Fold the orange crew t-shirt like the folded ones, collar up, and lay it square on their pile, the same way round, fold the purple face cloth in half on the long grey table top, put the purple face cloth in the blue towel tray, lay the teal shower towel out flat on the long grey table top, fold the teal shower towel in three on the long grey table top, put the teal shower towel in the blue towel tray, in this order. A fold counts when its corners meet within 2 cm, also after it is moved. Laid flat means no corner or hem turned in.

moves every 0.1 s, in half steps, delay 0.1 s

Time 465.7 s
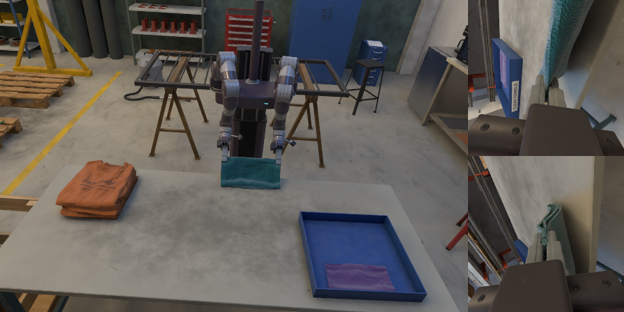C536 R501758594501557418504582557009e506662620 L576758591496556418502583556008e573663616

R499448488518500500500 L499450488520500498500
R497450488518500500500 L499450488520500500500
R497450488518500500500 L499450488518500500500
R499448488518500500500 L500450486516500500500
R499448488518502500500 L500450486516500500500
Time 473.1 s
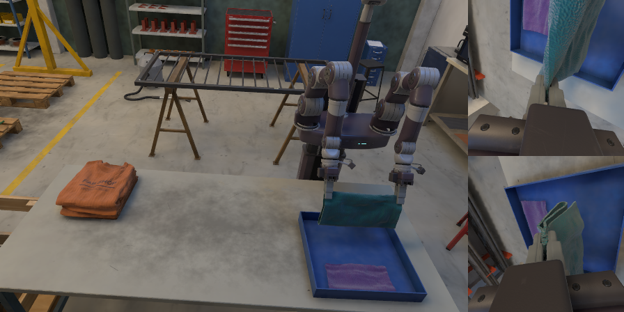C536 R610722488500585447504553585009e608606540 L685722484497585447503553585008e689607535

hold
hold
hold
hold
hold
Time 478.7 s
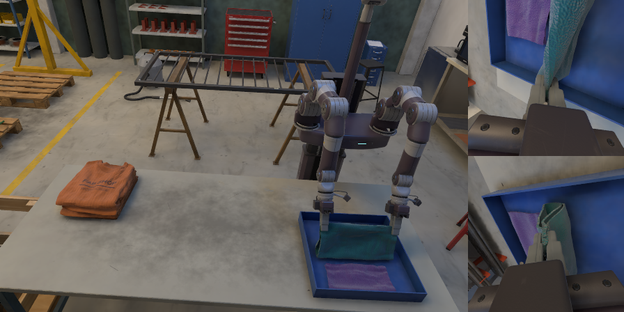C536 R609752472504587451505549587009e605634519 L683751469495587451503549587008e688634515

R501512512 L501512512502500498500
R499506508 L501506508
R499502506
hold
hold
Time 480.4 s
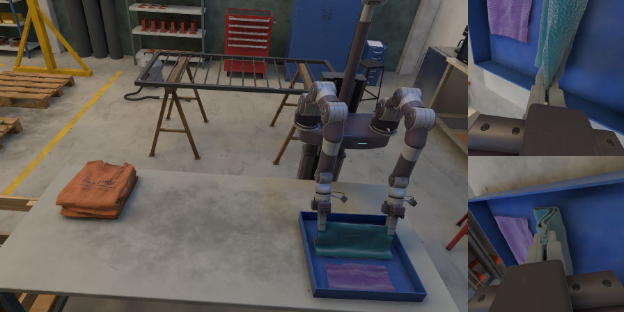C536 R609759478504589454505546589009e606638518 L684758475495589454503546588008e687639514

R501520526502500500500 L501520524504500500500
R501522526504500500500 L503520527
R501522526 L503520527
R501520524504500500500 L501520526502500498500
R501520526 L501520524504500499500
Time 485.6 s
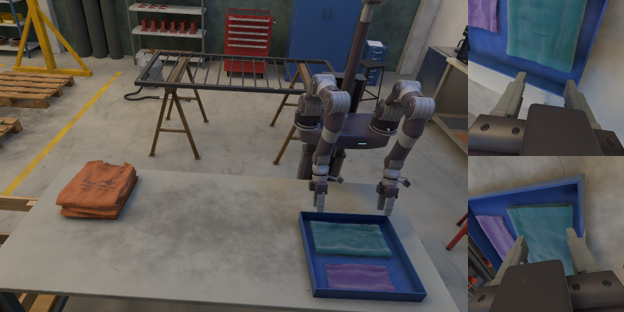C536 R610753503504591459504540591060e608630525 L685752500495591460503541591060e687630521

R488490503503488506500 L500500486
R482486502505482511505 L498502480502500498500
R478484501504476513500 L499504474
R477484503506472515503 L500504470
R475484503508472515500 L500504468
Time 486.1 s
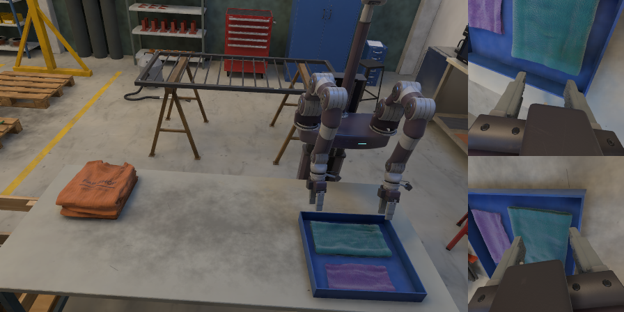C536 R605749504502593464482536592072e604626526 L685753493496592461503540592060e687631519

R476484501506472515503 L500504468
R476484501506470513500 L498504468502500500500
R477486503508470513503 L497506471
R475486503508470513500 L500506470
R476488501509470511503 L500506470500500498500
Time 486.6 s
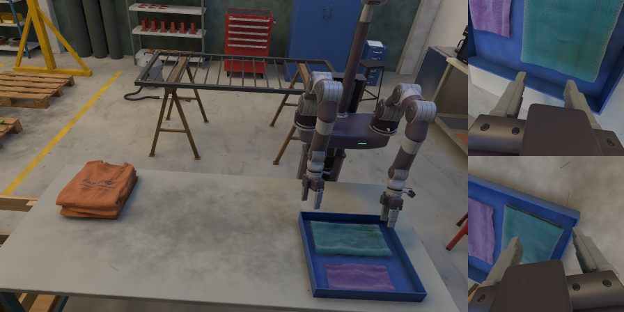C536 R598746504499596471453525585078e599621528 L684755484496592462503538592060e688633517

R478488501509470511500 L500504470
R477490503509472509500 L500506470502498500500
R478492501509470509500 L499506472
R478492501509470509505 L499506472
R476492501509470507500 L500506470500500498500
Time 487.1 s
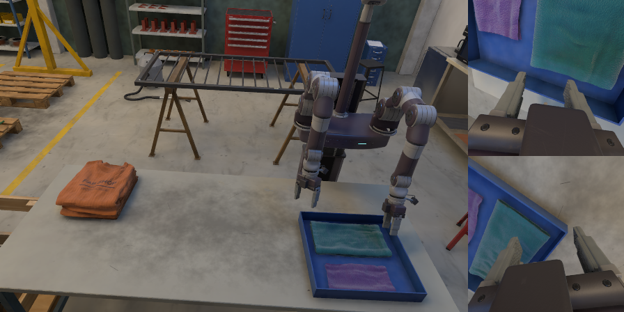C536 R593743503498598478431515571085e595619529 L684757476496593463503537593060e688636515

R476490501509470507500 L500508468502500498500
R476492501509470507500 L500508468
R478492501509468505504 L500508470502500500500
R478492501509468505500 L499508472
R476492499510470503500 L501510474
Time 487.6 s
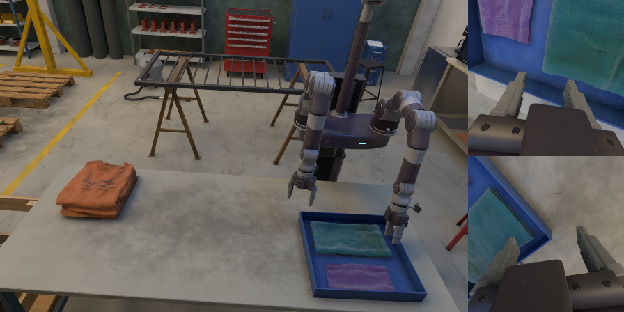C536 R586742503498599487411504546090e591617529 L684760467497594465503535594060e688641512

R478492497508476503500 L501508478500500500500
R484496502506480503500 L500508484
R489498505506482501500 L499506488
R490496503506480499503 L500508486500500500500
R484496500508474499500 L500512484
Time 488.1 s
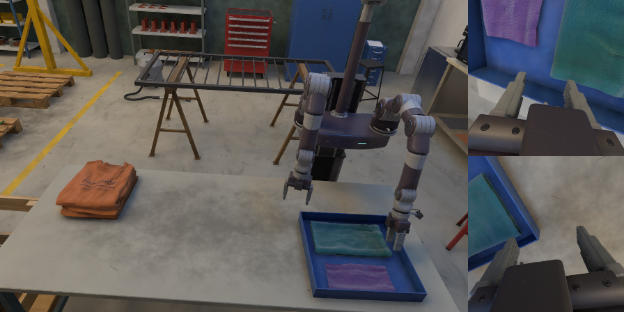C536 R582741503498600493404500529090e588617529 L684762462497594466503534594060e688645510

R480496500508472501503 L500518484
R482496500508474501500 L500520486
R486496500506478499500 L501518492
R492498503504486499500 L500512496
R496498503502492500500 L500506498
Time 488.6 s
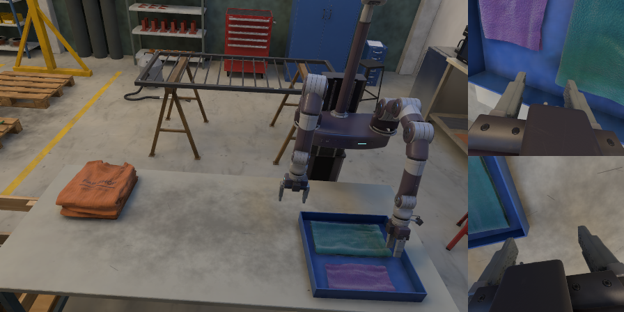C536 R577740503500600500400500505094e584618528 L683768457497594466503534594060e688651508

hold
hold
hold
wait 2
R502498500
hold
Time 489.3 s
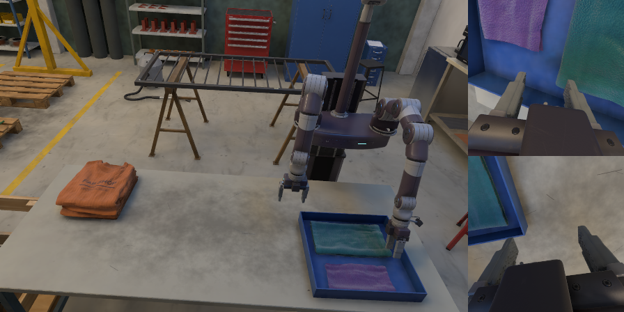C536 R577740503500600500400500504094e584618528 L683768457497594466503534594060e688652508

hold
hold
R502498498500498500500 L501492504500500500503
R501498492500492500500 L501484506500500500508
R500498482500486500500 L501472508
R501496474500480500500 L501460512500500502507
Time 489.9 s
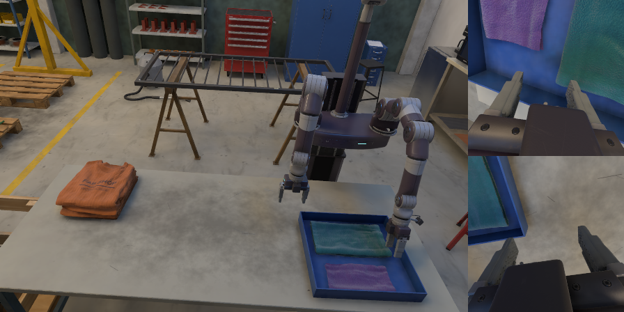C536 R577740501500600500400500500094e585618528 L684766458497594466503534594068e688650508

R502496466498474500500 L500450518
R501496462498470500500 L502446520500500500505
R501496460500470500500 L501446524
R501496458500470500500 L501448526500500500504
R501496458500470500500 L501448528
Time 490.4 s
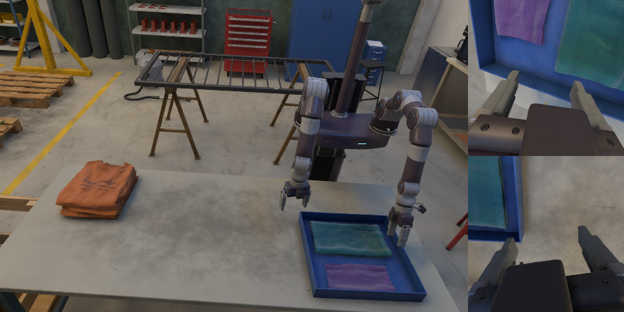C536 R577740491500600500403500474094e585621524 L684753463497594465503535594084e688637512

R501496460498470500500 L502450531502500500505
R501496460498470500500 L502452534
R501496460498470500500 L502452536500500500503
R501494458500470502500 L501452538
R501496460500472502500 L501454540
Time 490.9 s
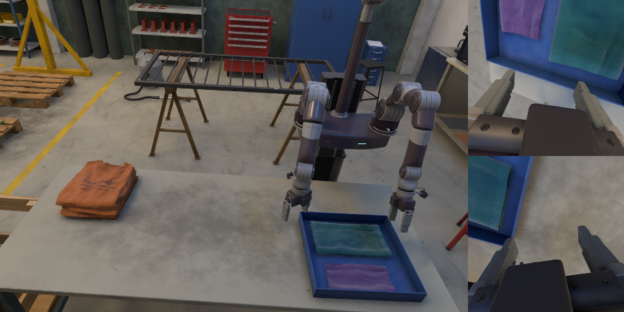C536 R577739479500600500415500448094e586625520 L684739472496594465503535594092e689623520

R500496464498474500500 L501460538
R502496470498478500500 L502466534
R501496478498484500500 L503476527
R501498488500490500500 L502486516
L501492508
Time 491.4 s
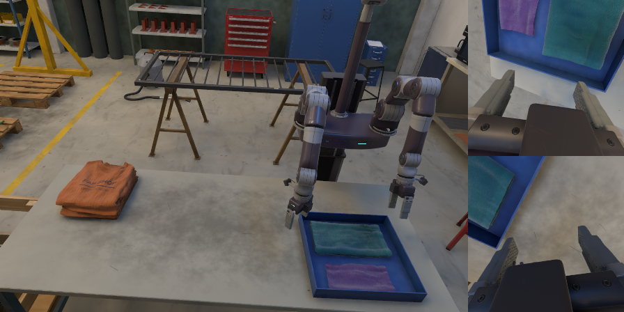C536 R577739470500600500427500432094e587630517 L684731480497594465503535594092e689613528

hold
hold
hold
B498500500
B490500500
B480500500
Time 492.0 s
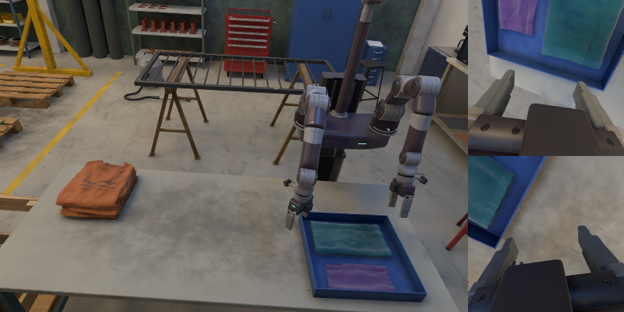C536 R577739470500600500428500431094e587630517 L684730481497594466503534594092e689612529

B469500501
B460500501
B451500500
B444500500
B439500501
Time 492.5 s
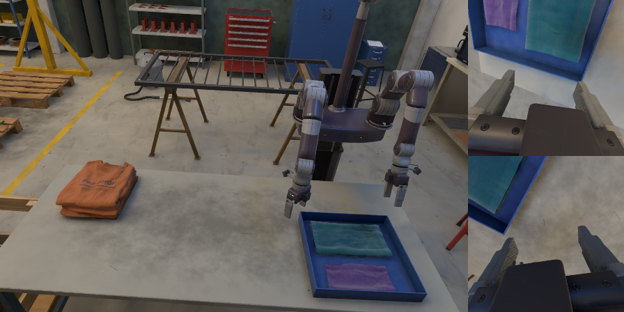C536 R578739491500600500428500431094e588630542 L685730502497594466503535594092e690612553

B435500501
B433500501
B433500501
B434500501
B437500501
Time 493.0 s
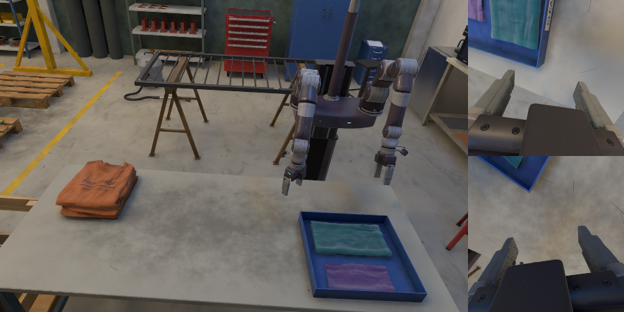C536 R580739526500600500428500431094e590630577 L687730538497594465502535594092e692612589

B442500501
R500500498 B449500501
B457500500
B465500500
B475500500
